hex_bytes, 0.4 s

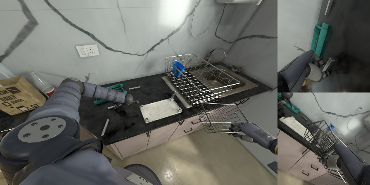R 471 483 177, 1 96 29, -25 -28 93, 0, tips 14 51 122, 21 47 124, 4 53 126, -12 46 120, -27 50 109. L -200 644 468, -54 82 -18, 32 0 -95, 3, tips 15 -33 125, 16 -59 127, 6 -43 74, -10 -40 66, -21 -39 59. Base. Head 30 46. Camera 844, 0 72 70, 100 0 0

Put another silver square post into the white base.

800800800800800800FFF8008008008008008008008008008008008008008008007D68087B37F3807808FFF8137867D381587A7CC8058007C98017FF7C18077EF7CD800800800800800
